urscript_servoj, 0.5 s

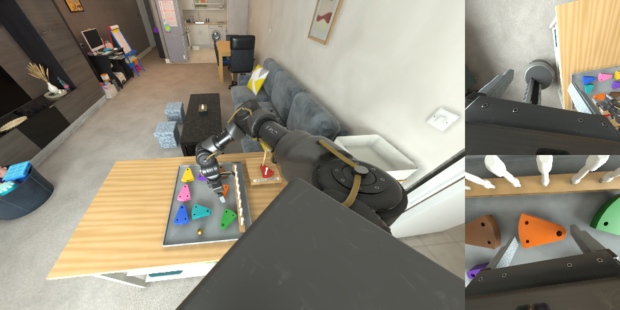R joints 79 32 -123 89 -61 -9 -93, 471 -332 35, -8 -15 -98, -87 49 0, 106. L joints 136 40 -124 120 -72 29 -170, 451 300 429, 0 0 -100, 44 -90 0, 110. Torso joints 918. Base. Head -45 45. Camera 109 -57 756, 50 -50 -71, -71 -71 0
servoj([1.3821, 0.5645, -2.1408, 1.5481, -1.0706, -0.1602, -1.6233]) # right
rq_move(10) # right
servoj([2.3805, 0.7022, -2.1573, 2.0907, -1.2563, 0.5053, -2.9638]) # left
rq_move(0) # left
set_torso([0.918])
set_base([0.000, 0.000, 0.0000])
set_head([-0.7846, 0.7843])

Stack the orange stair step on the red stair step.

servoj([1.3938, 0.6464, -2.0112, 1.5251, -1.1745, -0.0458, -1.1597]) # right
rq_move(61) # right
servoj([2.3811, 0.7022, -2.1567, 2.0920, -1.2562, 0.5053, -2.9624]) # left
set_base([0.000, 0.000, -0.0006])
